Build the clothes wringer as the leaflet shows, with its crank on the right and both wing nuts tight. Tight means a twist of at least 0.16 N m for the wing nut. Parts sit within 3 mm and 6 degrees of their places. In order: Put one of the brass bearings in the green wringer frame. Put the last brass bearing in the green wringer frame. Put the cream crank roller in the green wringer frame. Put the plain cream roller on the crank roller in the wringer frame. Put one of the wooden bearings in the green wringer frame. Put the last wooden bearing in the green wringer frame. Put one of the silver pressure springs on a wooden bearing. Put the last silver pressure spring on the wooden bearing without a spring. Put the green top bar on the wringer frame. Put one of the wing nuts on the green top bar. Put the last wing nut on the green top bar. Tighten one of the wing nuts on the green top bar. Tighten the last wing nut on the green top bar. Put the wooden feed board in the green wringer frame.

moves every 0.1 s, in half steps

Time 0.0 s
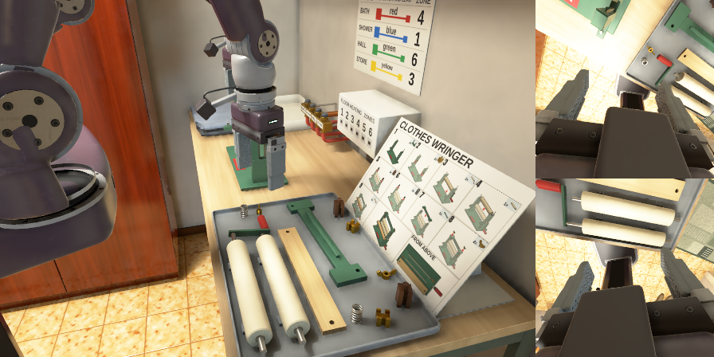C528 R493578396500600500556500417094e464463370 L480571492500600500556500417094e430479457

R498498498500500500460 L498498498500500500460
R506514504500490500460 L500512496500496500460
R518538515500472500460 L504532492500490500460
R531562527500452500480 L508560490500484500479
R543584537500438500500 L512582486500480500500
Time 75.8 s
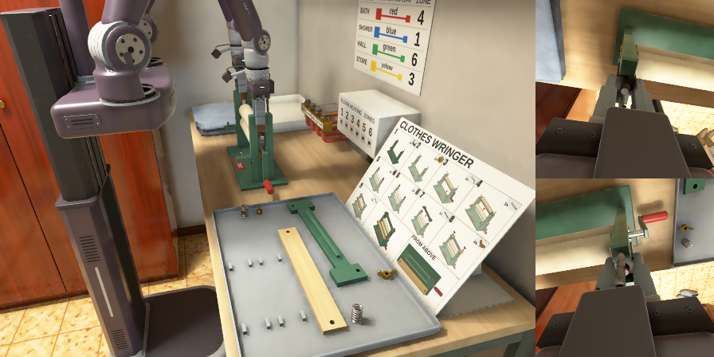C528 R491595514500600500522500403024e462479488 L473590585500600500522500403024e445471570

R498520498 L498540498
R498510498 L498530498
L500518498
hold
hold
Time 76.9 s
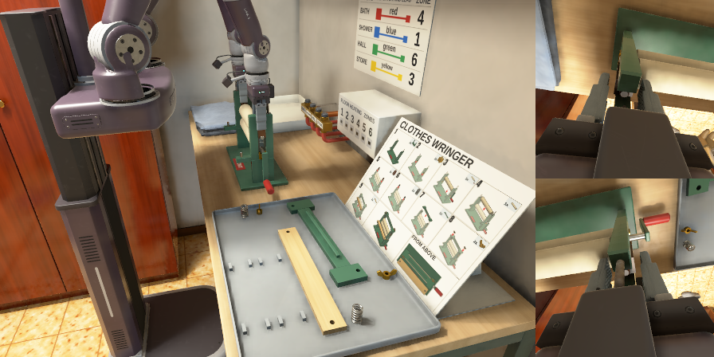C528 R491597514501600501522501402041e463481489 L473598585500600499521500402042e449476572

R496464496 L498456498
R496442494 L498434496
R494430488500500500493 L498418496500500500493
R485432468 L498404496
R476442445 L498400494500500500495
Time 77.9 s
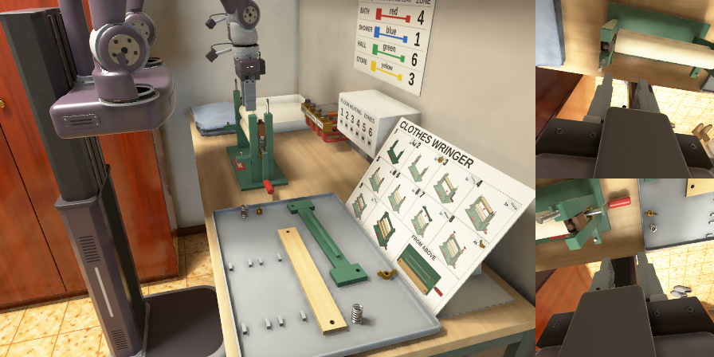C528 R486575488500600501522501403036e449462467 L473564572500600500522500402033e428456555

R535498395498500500496 L501498384
R535498395 L499500382
R535500397 L497500384
R535508399 L497498384
R539518403 L497500382
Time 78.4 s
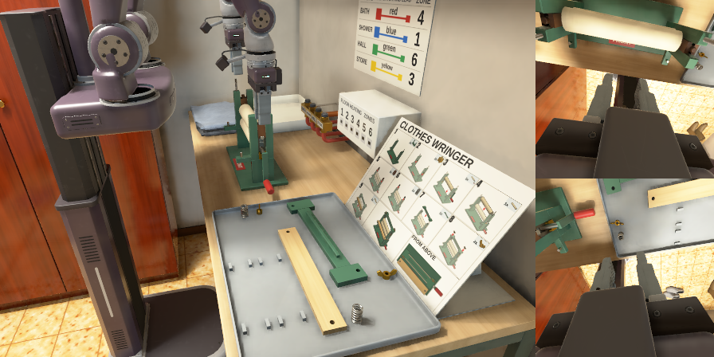C528 R496575460500600502522502403032e454462455 L473563541500600501521501402033e426454543

R541532409 L497504386
R546546415 L499514392
R546554419 L499538404
R548556421498502498500 L498564420
R548556421 L496584430
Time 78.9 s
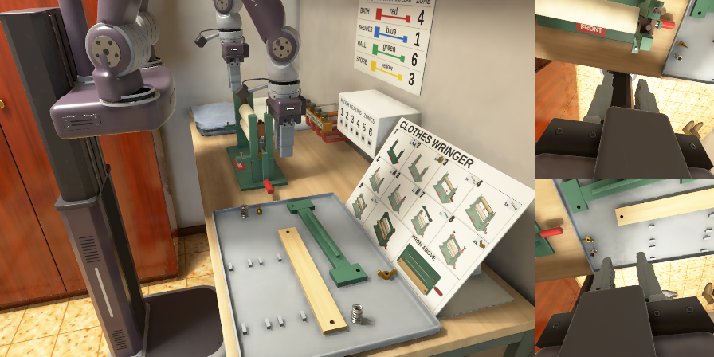C528 R508588437499600501522502402032e469473443 L473571515500600501521501402033e433459530

R546556421 L498592436
R546556421 L498596440
R546556421 L496596440
R548556419 L496596440
R546556421 L496592442
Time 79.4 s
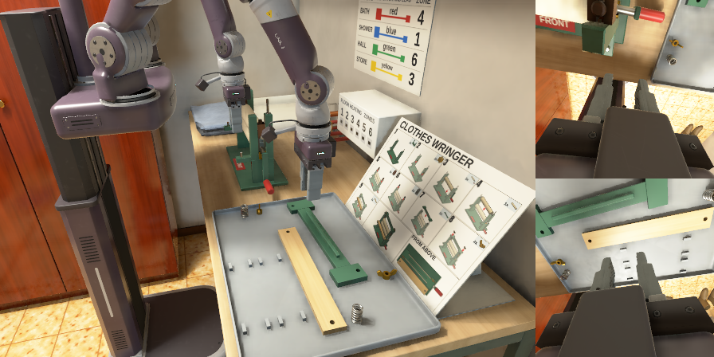C528 R520602418499600501521502402032e481491429 L473594499500600501521501402033e448476514

R546556421 L495578452
R544554425 L495560466
R536544437 L496532482
R527532453 L496510494
R513516474
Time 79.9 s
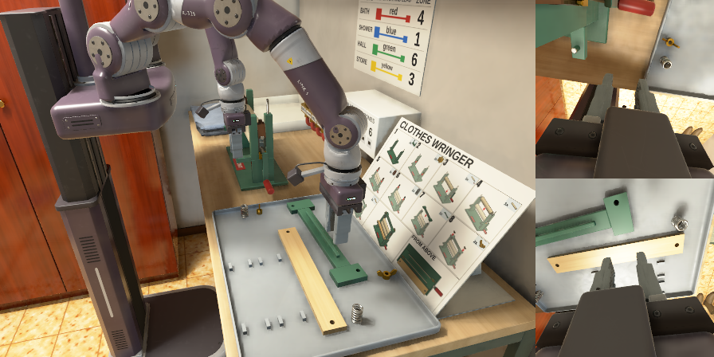C528 R532616398499600501522501402032e487510419 L473610490500600501522501402033e452487506

hold
R500498500
L498500502
hold
hold
R498498502 L498498504
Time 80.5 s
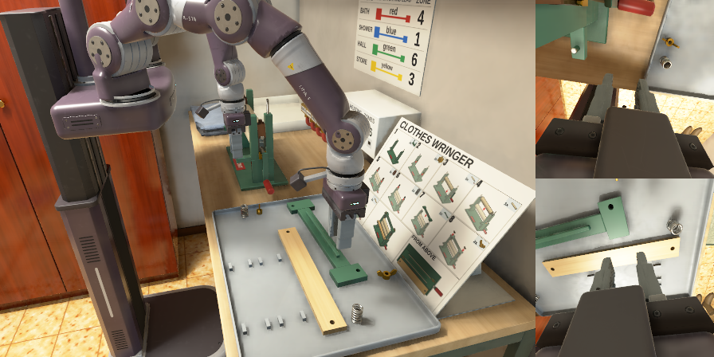C528 R533617397500600500522500402032e487511418 L473610490500600500521500402033e452488506

R498498504 L498500506
hold
R498496504
hold
hold
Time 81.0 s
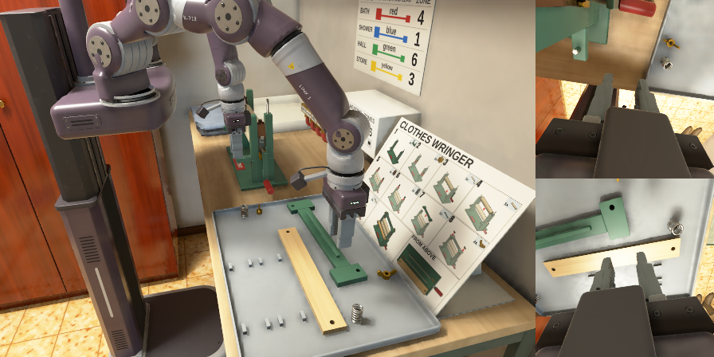C528 R533617397500600500522500402032e487511419 L473610490500600500521500402033e452488506

B500497500
B499487501
B498473501
B497460502
B497454502
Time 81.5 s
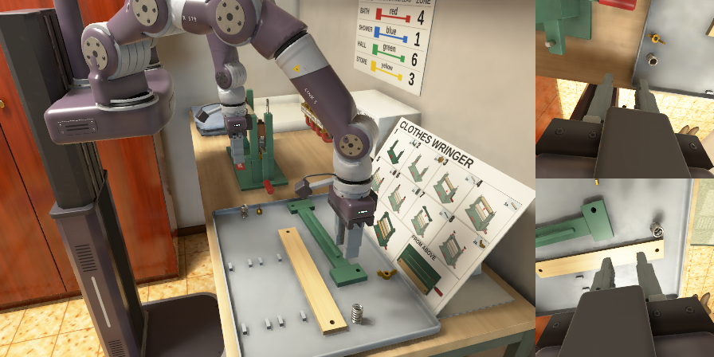C528 R535617386500600500522500402032e489511409 L475610479500600500522500402033e453488496

B497455502
B498463501
B498476501
hold
hold
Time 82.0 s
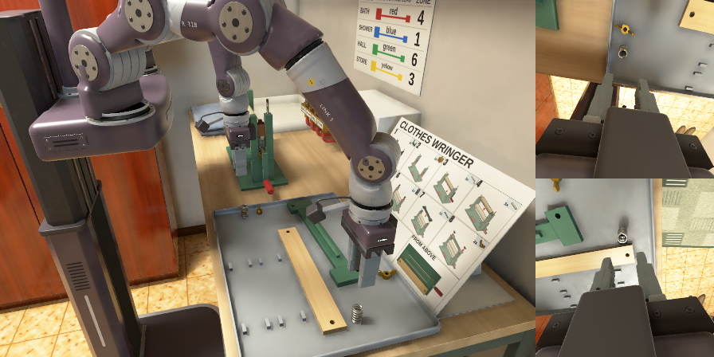C528 R538617371500600501522501403032e492511394 L477611464500600501522501402033e456488480

hold
R498500498
hold
hold
hold
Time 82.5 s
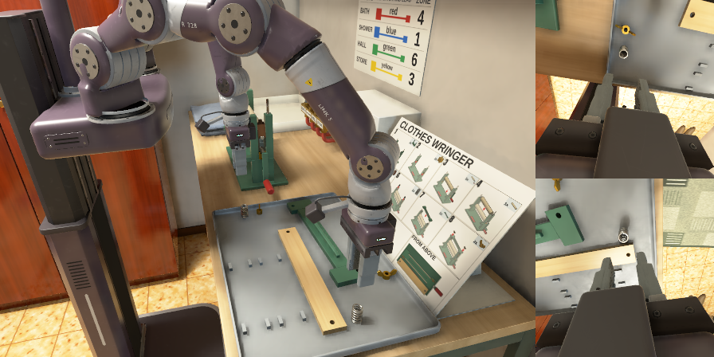C528 R538618372500600501522501403032e492512393 L477610464500600500522500402033e456488480

hold
hold
hold
R500522500 L498518500
R500546500 L500542500
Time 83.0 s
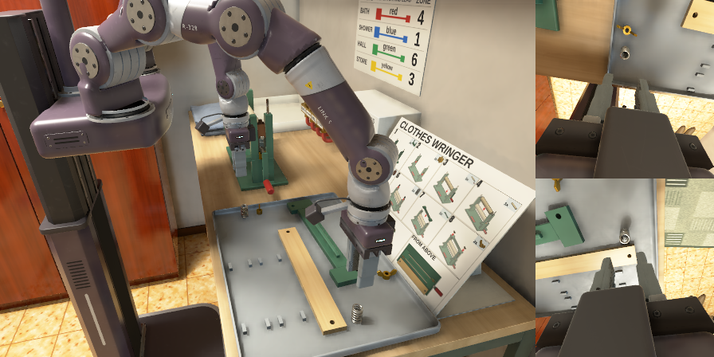C528 R538620372500600501522501403032e492513393 L476613465500600500522500403033e456489480

R502568502 L500564502
R502578502498500500500 L500578502
R500574502 L500582504
R498558502 L498578504
R498536502 L498564502
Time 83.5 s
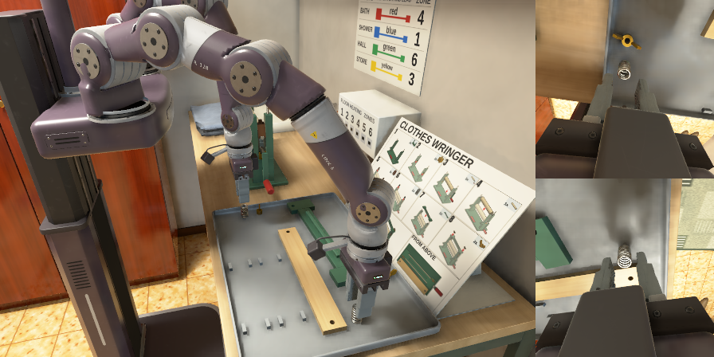C528 R539639372499600500522500403032e494531393 L477634465499600501522501403033e462507476

R498522502 L498550502
R498508500 L498532502
L496520502
L498508502
hold
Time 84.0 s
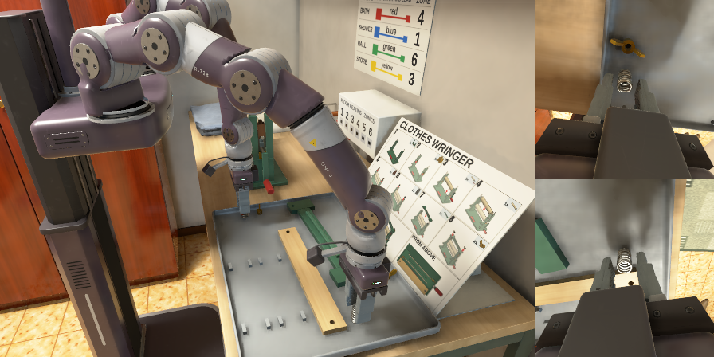C528 R539641372500600500522500403032e494534393 L477641465500600500522500402033e464515475

hold
R498498502500500500494 L498498500500500500494
hold
R498496502500500500494
L498498502500500500494
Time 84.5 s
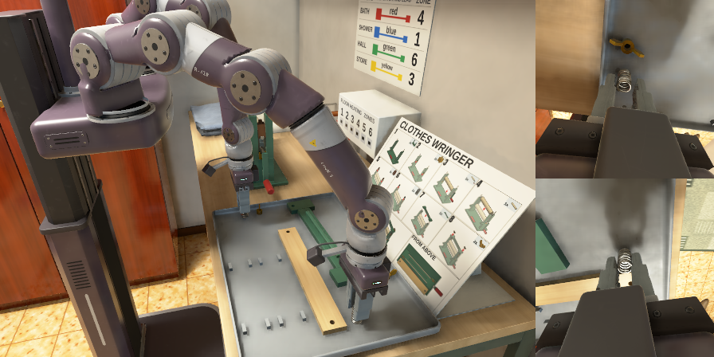C528 R539641372500600500522500403021e494534393 L477641465500600500522500402021e464515475

R498498502500500498494
L498498502500500500494
R496498500500500500500
hold
R498496502 L498496500
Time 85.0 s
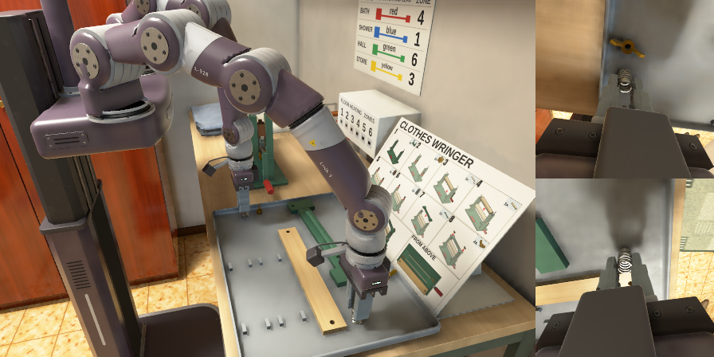C528 R539641372500600500522500403020e494534393 L477641465500600500522501403020e464515475

R498482502 L498484500
R498466502 L498468502
R496448502 L496450504
R496438502 L496440502
R498442502 L496446502
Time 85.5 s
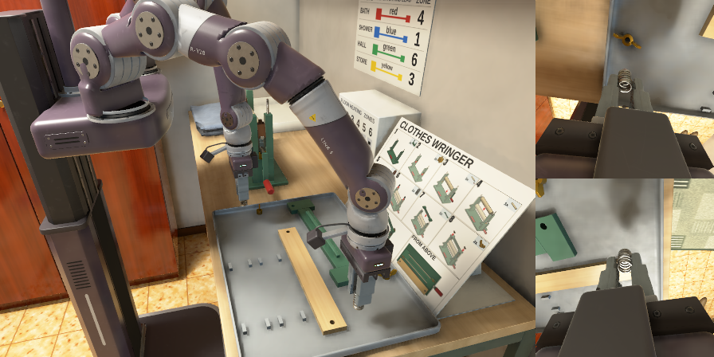C528 R539630372501600500522500403020e494524393 L477630465500600500522500403020e462506476

R496458502 L498460502500500500500
R498478500 L500478500
L498492500
R498498502
hold
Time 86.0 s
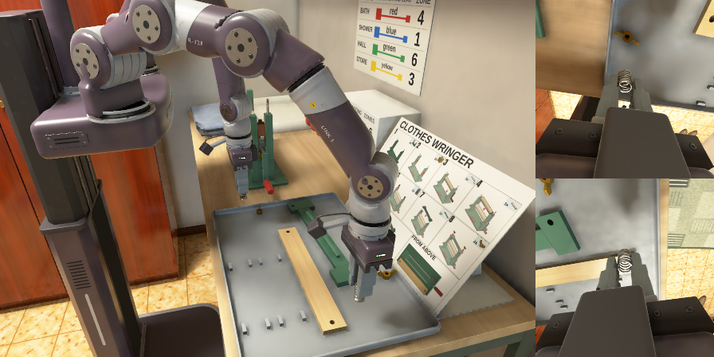C528 R539626372500600500522500403020e493520393 L477626465500600500522500403020e461501477

R496494502
R498486502e500494500 L498488502e502490500
R498472502e500478500 L498472502e502474500
R498456500e502462500 L498458502e502460500
R498446500e500454498 L498448502e500452500
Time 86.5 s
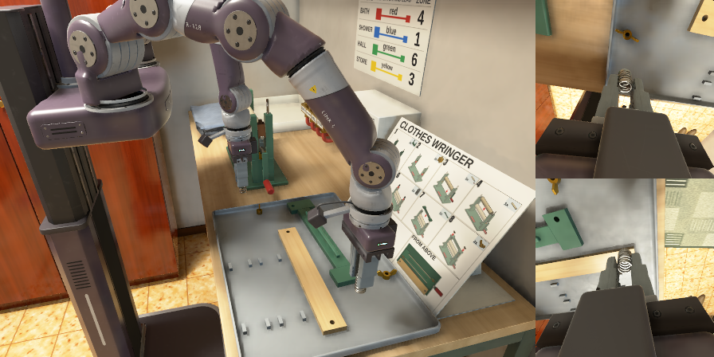C528 R539619372500600500522500403020e493514393 L477619465500600500522500403020e461496477

R496444502e500452500 L498446500e498450502
R496450502e500456500 L498450500e500454500
R498460502e502466500 L496460502e504462498
R498476502e502480498 L498478502e504478498
L498492502
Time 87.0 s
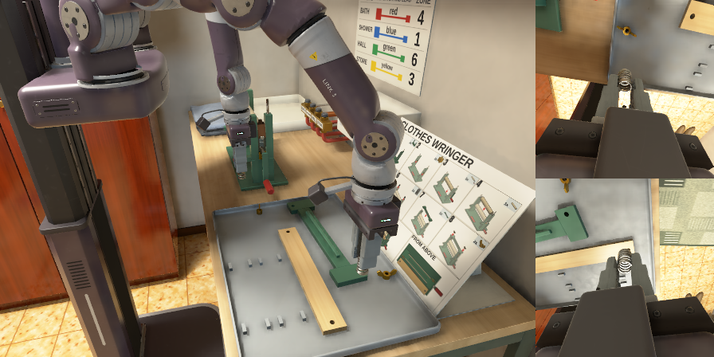C528 R539609372500600500522500403020e493503393 L477610465500600500522500403020e461485477

hold
hold
hold
hold
B501501500
B502505499
